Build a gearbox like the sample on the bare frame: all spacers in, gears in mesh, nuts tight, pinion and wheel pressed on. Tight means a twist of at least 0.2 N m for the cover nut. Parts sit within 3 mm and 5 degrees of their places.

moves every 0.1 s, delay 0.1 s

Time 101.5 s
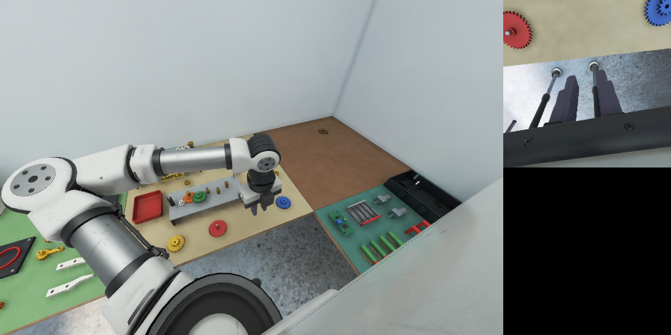C545 R509619318500600499588501547023e422559294

R447513497500497500500
R447513496
R447513494500498501500
R447513492500497501500
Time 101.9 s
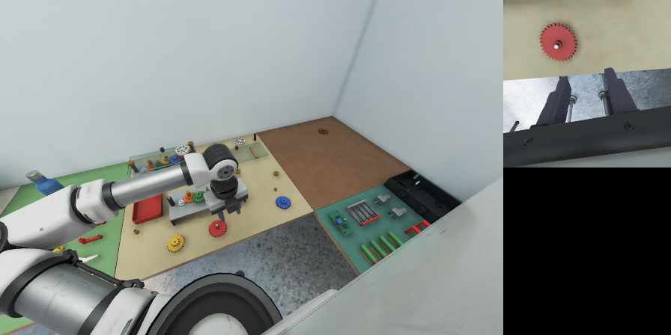C545 R484626317501600499587500550043e409567270

R447513489500497500500
R448513487500498500500
R449513486500498501500
R450513486500497501500
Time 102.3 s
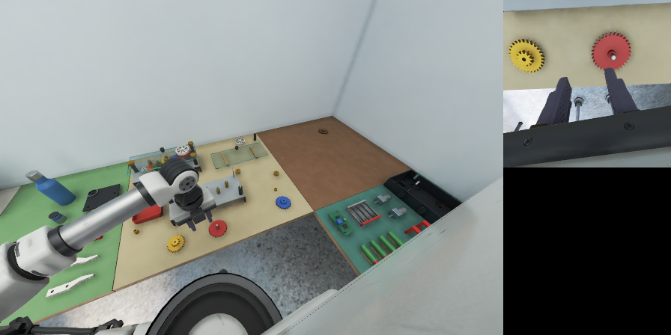C545 R462631312501600500585499553043e405573244

R452514485
R459516486500498500500
R468518489499498500500
R482519494
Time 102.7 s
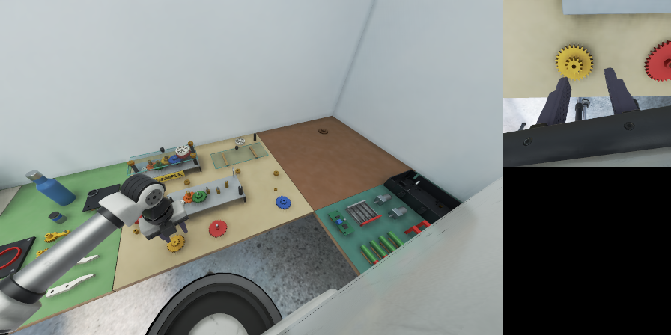C545 R443638307502600500583499556043e408578224

R494517498500499501500
R499510500
hold
hold
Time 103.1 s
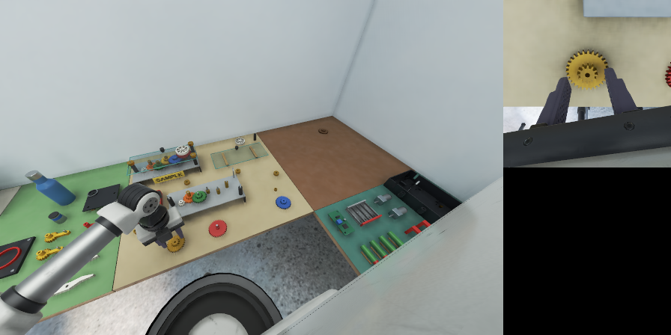C545 R440644306501600499582499557043e409581221

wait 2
R500505500
R500510501
R501511501
R501509500
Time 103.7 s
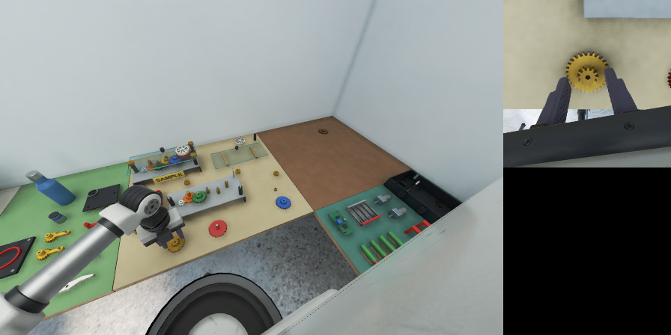C545 R440645306501600499582500557043e409582221

R500506500
R500504500
hold
hold
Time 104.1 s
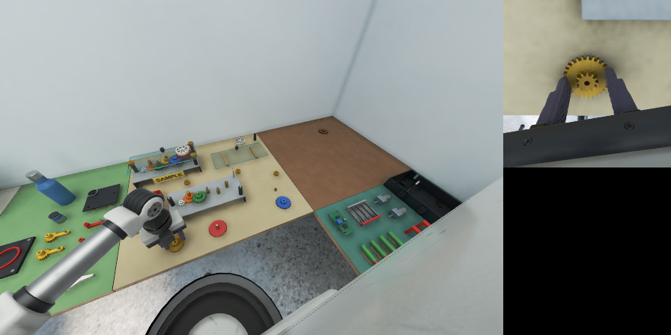C545 R440649306501600500582499557043e409583222

R500500500500500500460
R500500500500500500460
R500500500500500500460
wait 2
R499500500500500500469
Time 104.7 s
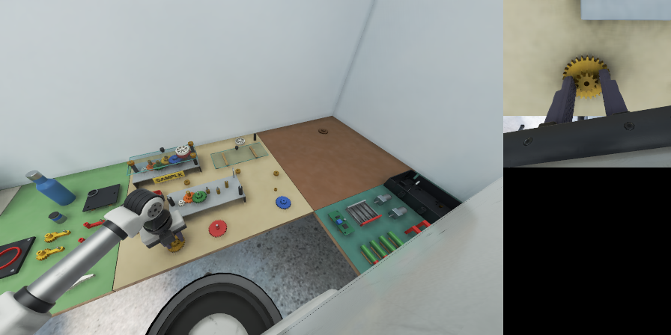C545 R440649306501600500582499557026e409583222

hold
hold
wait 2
R501488501
R503475504e498490504
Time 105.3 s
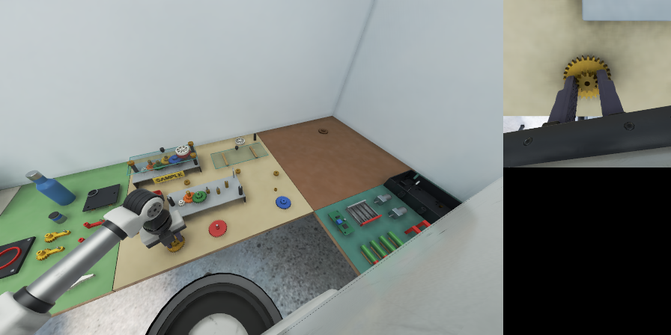C545 R440649306501600500582499557025e409583221

R507467513500501500500
R512465524
R516469534
R518474539500501500500
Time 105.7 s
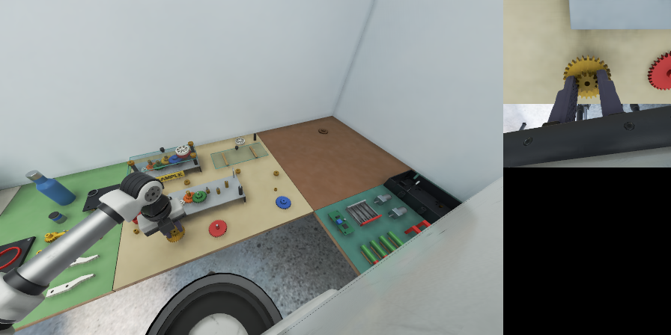C545 R443636312501600500583500556025e407577229

R519477542
R519478542
R519479542500501500500
R520479541
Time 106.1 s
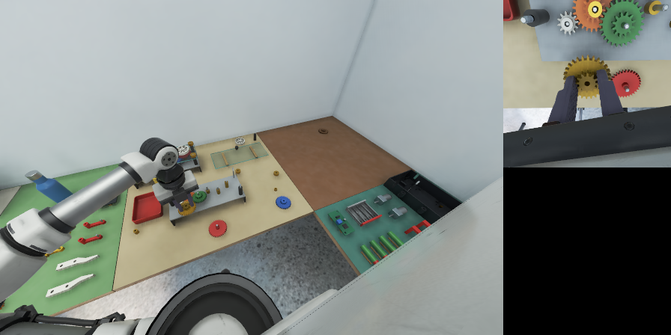C545 R450625329500600499583500555025e406570251

R520482541501501500500
R518488540
R513503530
R508518518
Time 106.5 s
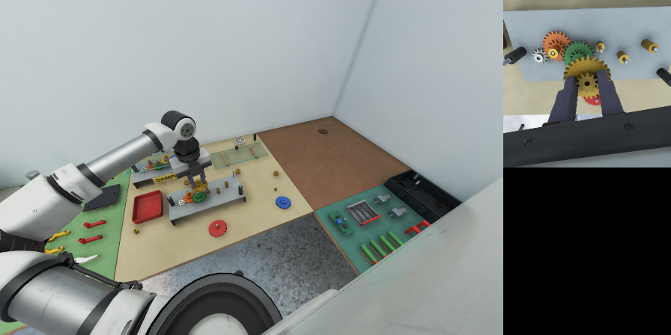C545 R459618347500600499584500554025e410566271

R503522508
R501517502500501500500
R500509500
hold
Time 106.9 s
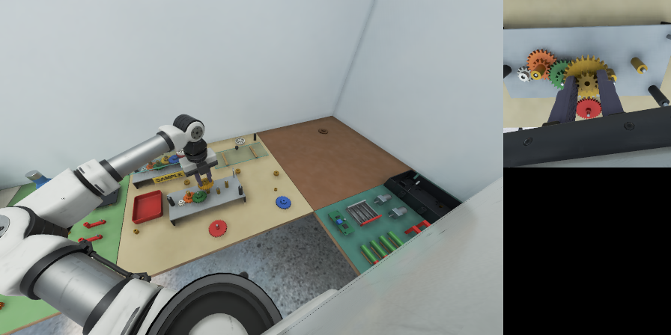C545 R461625351500600499584500554025e411569276

hold
hold
R500501500
R500503500
R500504500
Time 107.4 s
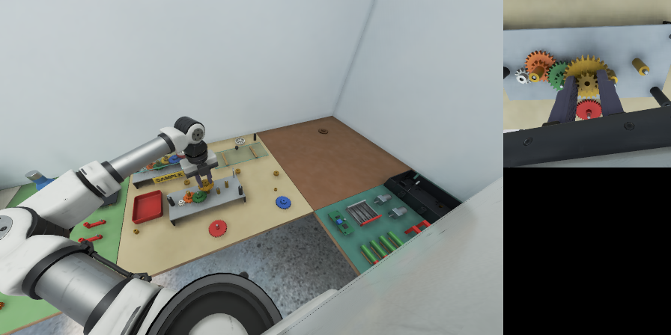C545 R461627351500600499584500554025e411569276

R500504500
R500505500
R500505500
R500505500
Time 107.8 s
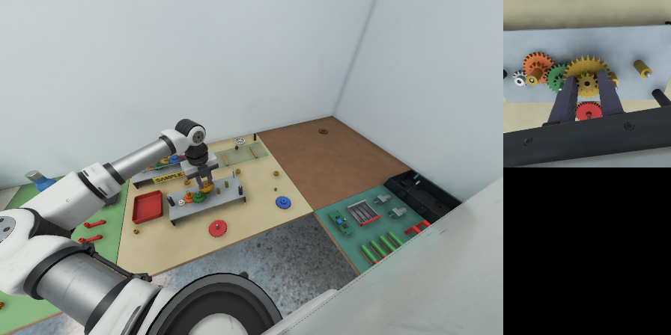C545 R461628351500600499584500554025e411570276

R500505499
R500505499
R500505500
R500505500
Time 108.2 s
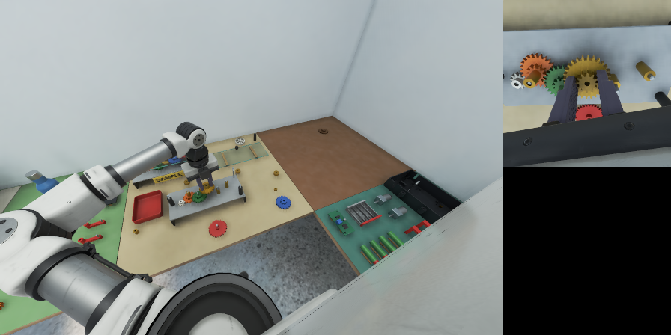C545 R461630351500600499584500554025e411571276

R500505500
R500505500
R500505500
R500504500
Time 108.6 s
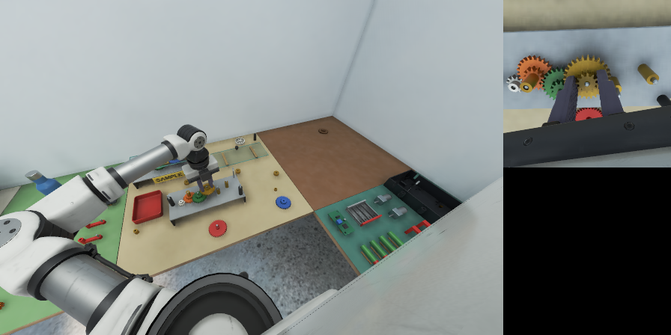C545 R461633351500600499584500554025e411572276

hold
hold
R500501500500500500514
R500501500500500500510
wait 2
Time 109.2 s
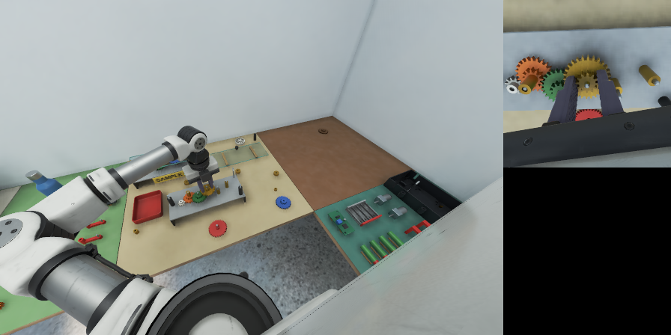C545 R461634351500600499584500554031e411573276

hold
hold
hold
hold
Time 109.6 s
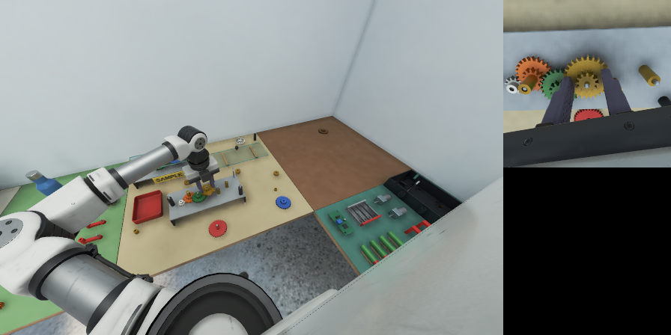C545 R461634351500600499584500554035e411573277

hold
R500487500
R503474500
R517468499501498500500
R533471498500496500508
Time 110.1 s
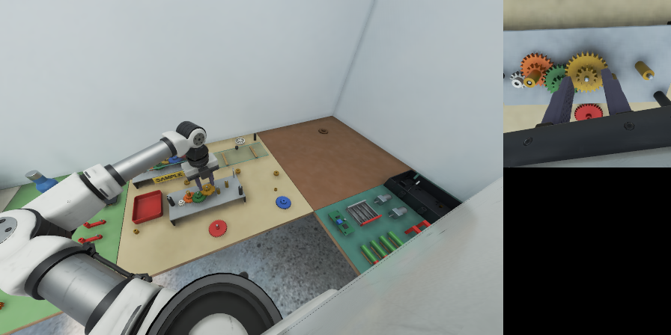C545 R461628351500600499584500554035e411570276

R546482497500495500500
R552493497500495500500
R554499497500495500500
R554500497500495499500e520498534
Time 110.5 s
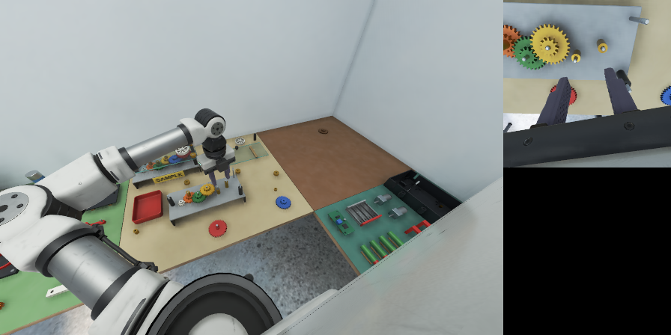C545 R479620350500600500580500559043e416564286

R554500496500495499500
R555500496500495499500
R555501497500495500500
R554503497500495500500
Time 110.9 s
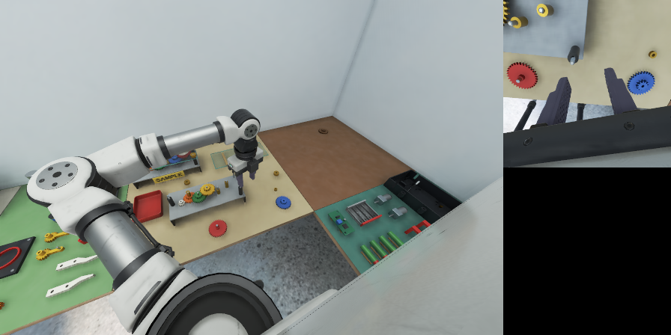C545 R502620348500600499576500565043e426562300

R553507497500495500500
R551513497500495499500
R544525497500495499500
R536534498500495499500
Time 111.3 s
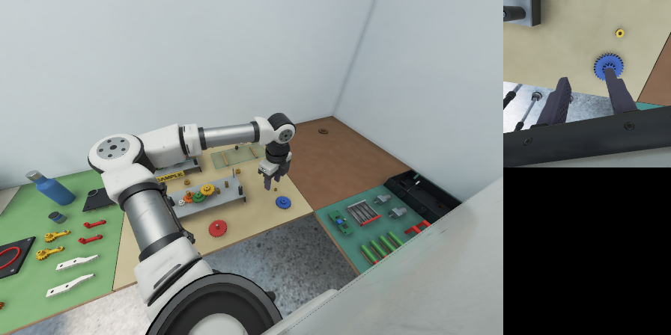C545 R525623347499600499570501571043e441561315

R523538499500496500500
R512536499500497500500
R504528500
R500519500501499499500
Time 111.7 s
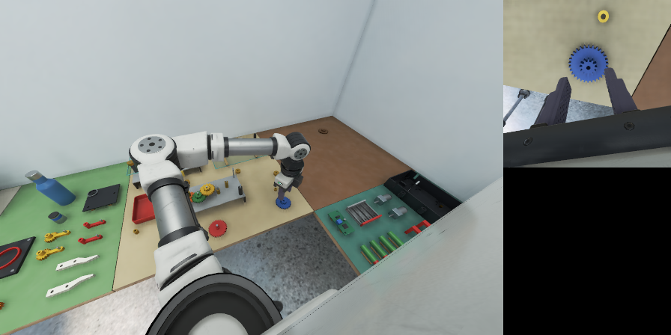C545 R536638346499600499566501575043e450567323

R499510500
R500503500500499500500
R500500500
hold
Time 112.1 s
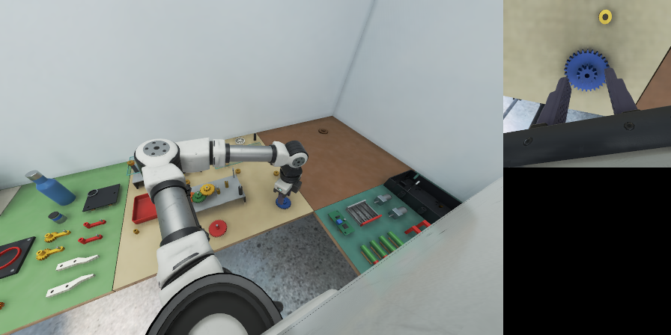C545 R536644346500600499565501576043e450570323

hold
hold
R500505500
R499511499
R499512499
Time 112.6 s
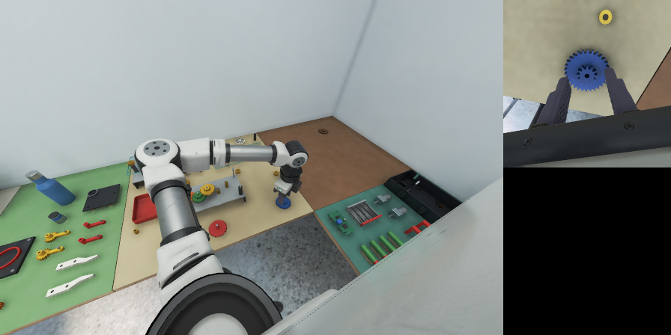C545 R536644346500600499565501576043e450570323

R500509500
R500506501
R500504500
hold
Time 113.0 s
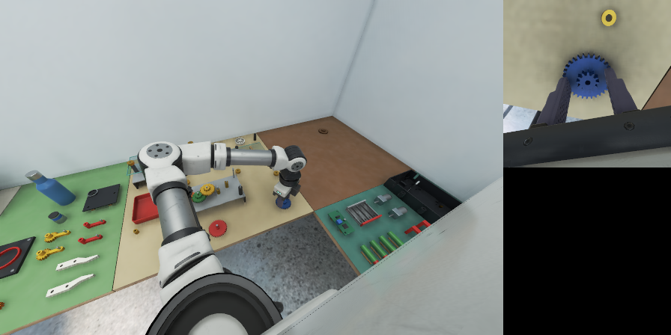C545 R536648346500600499565501576043e450572324

hold
R500500500500501500460
R500500500500500500460
R500500500500500500460
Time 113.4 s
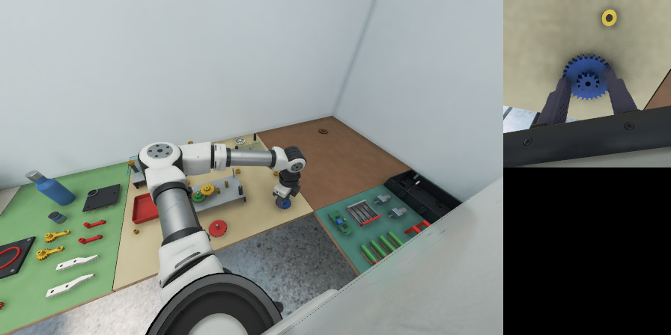C545 R536649346500600499565501576043e450573324

hold
R500500500500500500468
hold
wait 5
R499486500
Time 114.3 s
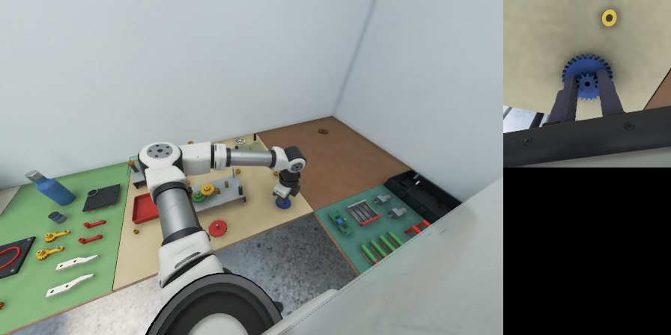C545 R536649346500600499565501576025e450573324

R498470500500501500500
R493457500500503500500
R486451500500503500500
R475452502500503500500
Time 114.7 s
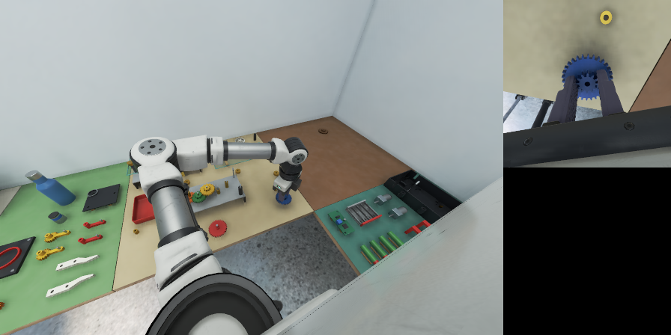C545 R534638346500600499566501575025e448567322

R465459503499504500500
R456469503499504500500
R450479503500503500500
R447488504500503500500e467503467
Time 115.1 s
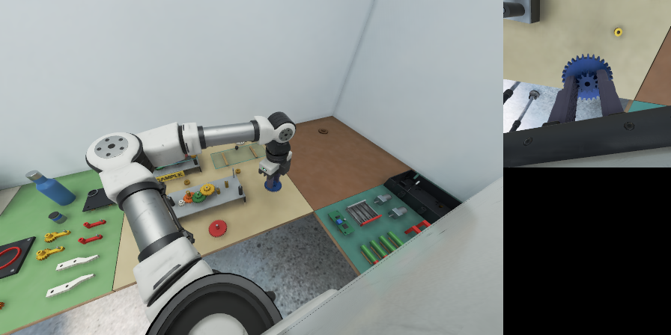C545 R523621347500600499570500572025e437559312

R445494504500503501500e469507467
R444498504500503501500
R444500504500504501500
R444501504500504500500
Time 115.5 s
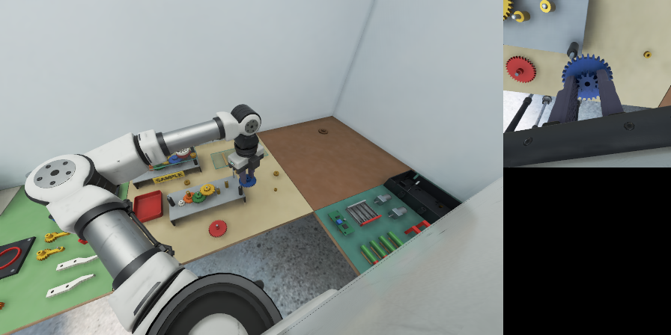C545 R497617349501600499573500568025e423561297

R446503504500503500500
R457511503500503501500
R470520502
R485522501500501500500
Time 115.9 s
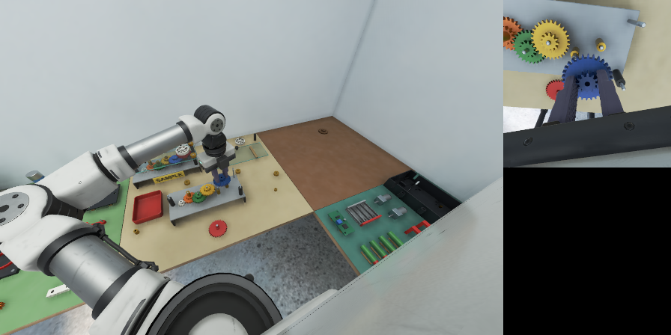C545 R475619350501600499577500564025e415565283

R495518501500501500500
R499510500
R500504500
hold
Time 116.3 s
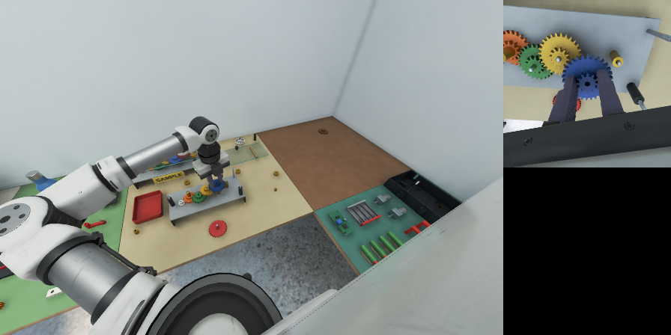C545 R471626351500600499578500563025e413569281

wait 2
R501501500
R500503500
R500504500500499500500
R500504500
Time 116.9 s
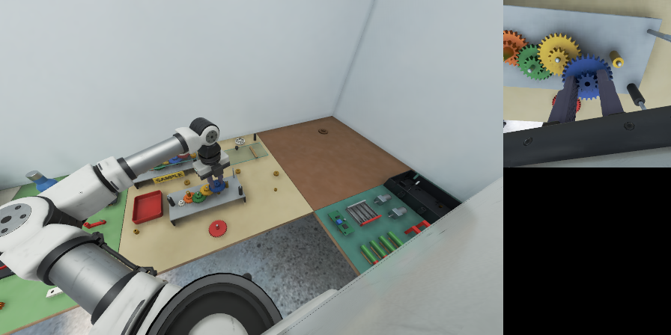C545 R471627351500600499578500563025e413570282

R500505500
R500505500
R500506500
R500506500
